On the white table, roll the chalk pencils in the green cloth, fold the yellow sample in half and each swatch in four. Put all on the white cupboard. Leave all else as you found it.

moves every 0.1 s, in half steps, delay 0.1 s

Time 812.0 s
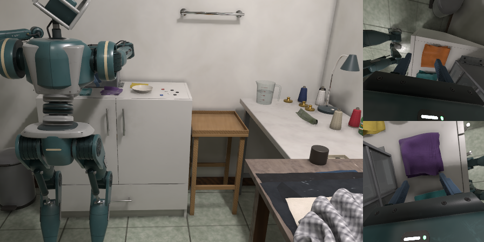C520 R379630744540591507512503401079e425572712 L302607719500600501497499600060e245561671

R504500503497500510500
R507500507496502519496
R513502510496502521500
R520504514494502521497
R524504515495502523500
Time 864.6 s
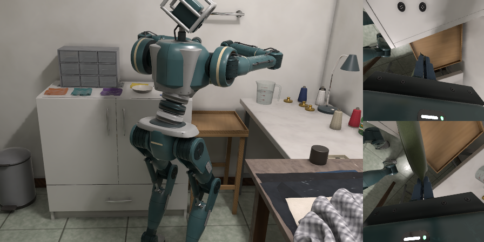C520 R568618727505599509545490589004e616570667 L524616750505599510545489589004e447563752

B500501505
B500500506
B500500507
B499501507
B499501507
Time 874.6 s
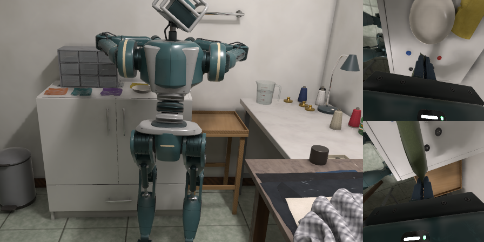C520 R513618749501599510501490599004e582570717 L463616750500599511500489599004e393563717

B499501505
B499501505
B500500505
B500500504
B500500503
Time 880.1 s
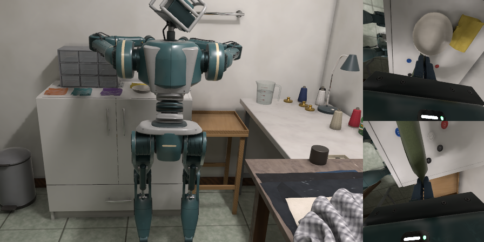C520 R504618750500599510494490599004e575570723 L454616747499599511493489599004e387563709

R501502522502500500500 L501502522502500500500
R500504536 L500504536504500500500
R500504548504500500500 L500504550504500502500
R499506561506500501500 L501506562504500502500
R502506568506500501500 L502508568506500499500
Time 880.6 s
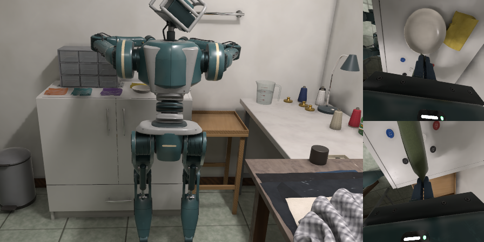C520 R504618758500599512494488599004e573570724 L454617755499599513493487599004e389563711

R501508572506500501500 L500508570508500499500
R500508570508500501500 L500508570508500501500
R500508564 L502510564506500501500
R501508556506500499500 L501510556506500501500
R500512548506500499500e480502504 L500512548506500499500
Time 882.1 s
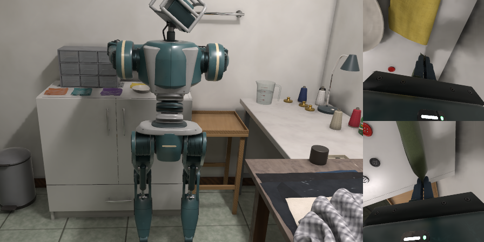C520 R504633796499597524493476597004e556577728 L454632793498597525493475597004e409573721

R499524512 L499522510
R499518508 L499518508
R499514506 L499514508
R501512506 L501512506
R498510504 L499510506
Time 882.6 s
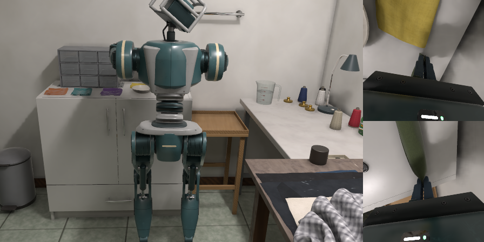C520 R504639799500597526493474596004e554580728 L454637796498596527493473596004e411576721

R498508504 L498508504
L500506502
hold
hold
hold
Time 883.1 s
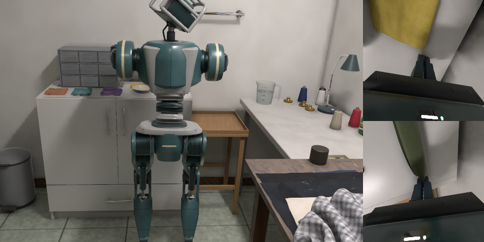C520 R504641799499597526493474596004e553581729 L454639797498596527493473596004e412577722

hold
hold
R502502502
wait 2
R500500500
hold
R500500500500500500510 L500500500500500500510
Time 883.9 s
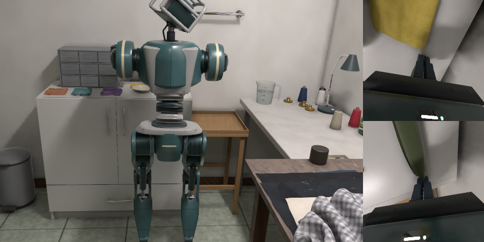C520 R504641800499597526493474596004e553581729 L454639797498596527493473596004e412577722

hold
R500498500500500500512 L500498500500500500516
hold
R500498500500500500507 L500498500500500500507
R500498500 L500498500
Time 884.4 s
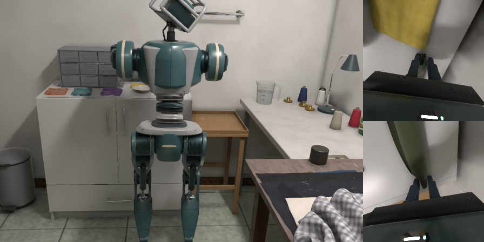C520 R504640800499597526493474596022e553581729 L454639797498596527493473596021e412577722

R500496500500500500507 L500498500500500500507
L500496500
R500496500500500502503 L500496500500500500504
R500494500 L500494500
R500492500500500500504 L500490500500500500503
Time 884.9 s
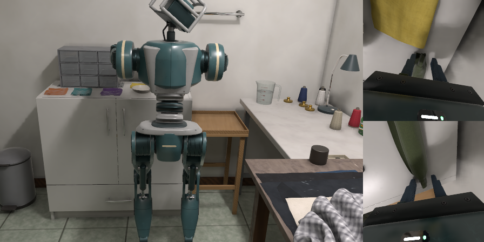C520 R504640800499597526494474596039e553581728 L454638797498596527493473596040e412577722

R500486500 L498486500
R500482498500500500503 L498482498500500500503
R502480498 L498480496
R504480498500500500505 L498480496500500500505
R503476496 L498476496
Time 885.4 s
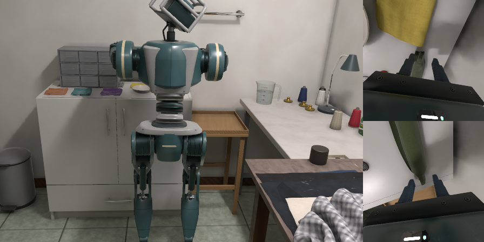C520 R504636799499597526494474596046e554579729 L454634796498596527493473596046e411575721

R503472494500500500504 L499472494500500500505
R503468492 L499468492
R501468490500500500505e508480501 L499468490500500500504
R501472492e506480501 L499472492
R501480494e504484502 L499480494
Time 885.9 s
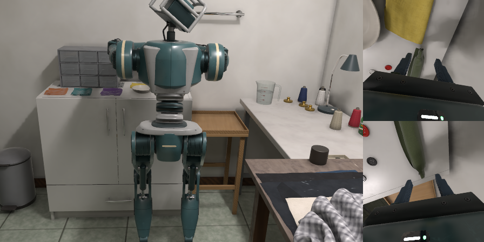C520 R505628797499597526494474596060e557575728 L453626794498596527493473596060e409571721

R502492498e504492500
Re500500500
hold
hold
R501494490498500498503 L499492490496500500503
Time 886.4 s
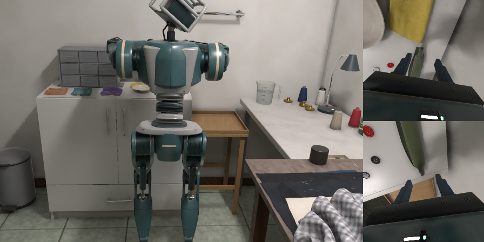C520 R505625797499597526494474596060e558573728 L453624794498596527493473596060e408569720

R504486479494500499505 L495484476494500499505
R508474467494500501500 L493472461494500499500
R511466454494500501500 L490466449494500499503
R513460444494498499500 L489460439494500499500
R515460440494498499505 L486458433494500501500
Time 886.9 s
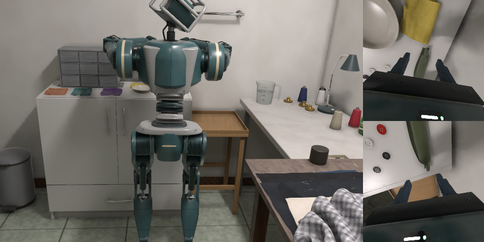C520 R507620790499598522494478597065e562571727 L452618786498597523493477597068e402566718

R515464440494500499500 L484462433494500501500e457472475
R517470442494500499500 L484468437494500499504
R517476444494500499500 L483478440494500499500
R519482443494500499503 L479482440492500499500
R521484441494500501500 L475484439492500501500
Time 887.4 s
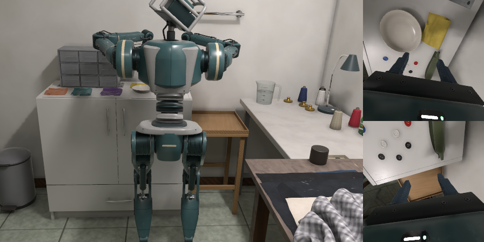C520 R511611773500598517493483598070e573567724 L447609768499598518493482598072e390561711

R523484439492500501500e538490481 L472484437494500501503
R525486437e540490479 L470484435494500499500
R527486436494500499504e536490480 L468486435494500499500
R527488438494500499500 L469488439494500501500
R523488443494500499500 L471490443494500501504
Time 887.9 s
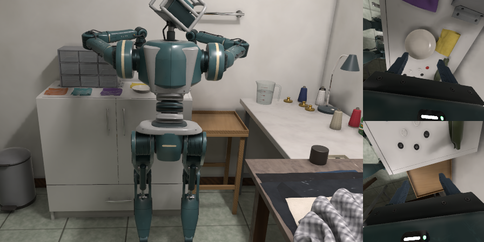C520 R517607756500599512493488599077e584565718 L439605751499599513493487599075e378559702

R520490451494500499500 L474490451494500499500
R519492459494500499503 L477492458494500501500
R515496470492500501500 L484494470492500501500
R508498481494500501500 L490496481
R503500492 L495500493496500500500
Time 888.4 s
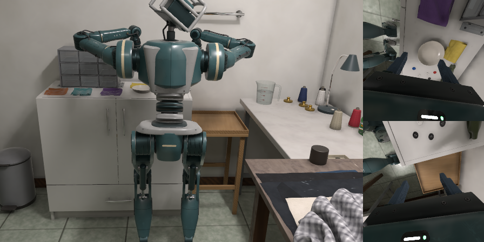C520 R523604744500600507493493599080e591564714 L433602738499600508493492599079e371559694

hold
R500500500
L500500500
hold
hold
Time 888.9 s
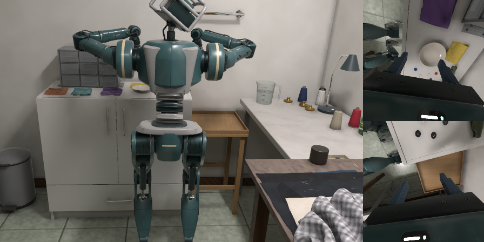C520 R523604742500600506493494600080e591565713 L432602737499600506493494600079e371559694

hold
hold
hold
hold
hold
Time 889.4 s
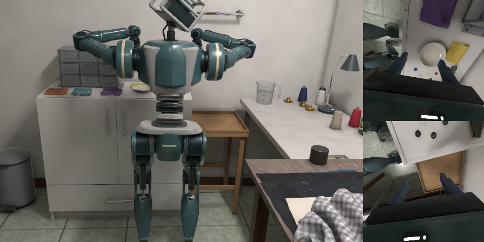C520 R523604742500600506493494600080e591565713 L432602737499600506493494600079e371559694

done
